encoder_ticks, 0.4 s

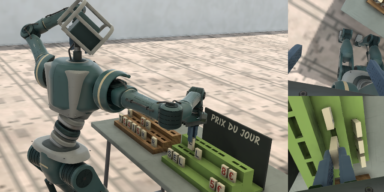R joints 101 100 -102 119 -91 91 -53, 305 -452 144, -1 2 -100, -95 31 1, 11. L joints 156 63 -107 116 136 -115 59, 268 277 434, 1 0 -100, 0 -100 0, 110. Torso joints 385. Base. Camera -1053 -1325 846, 72 62 -31, 66 -75 4
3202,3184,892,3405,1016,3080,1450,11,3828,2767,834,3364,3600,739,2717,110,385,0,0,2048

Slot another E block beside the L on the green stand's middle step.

3231,3196,834,3393,991,3059,1430,0,3828,2767,834,3365,3600,740,2717,110,385,0,0,2048
